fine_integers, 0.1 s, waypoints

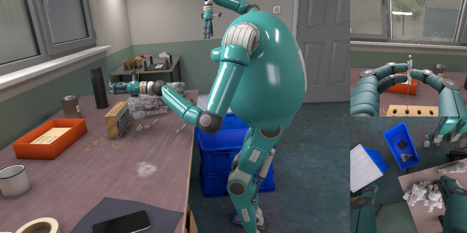R 298 -451 1141, 0 0 -100, 0 100 0, 126, tips 0 -75 146, 12 74 147, -12 74 147. L 609 286 995, 97 23 9, 23 -97 0, 4, tips 0 12 129, 12 -9 131, -12 -9 131. Base. Camera -89 1319 1273, 33 -88 -35, -94 -32 -8
29839,-45129,114135,-6,-31404,29,12610,0,-7489,14558,1152,7364,14674,-1151,7364,14674,60882,28585,99458,-19995,-2250,-21841,351,0,1180,12927,1152,-893,13053,-1151,-871,13073,0,0,0

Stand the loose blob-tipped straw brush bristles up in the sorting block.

29849,-45130,114100,-15,-31422,5,12610,0,-7487,14560,1152,7361,14675,-1151,7360,14675,61253,28623,97063,-19716,-2398,-22059,0,0,657,12621,1151,-585,12795,-1152,-413,12836,28,-6,-1
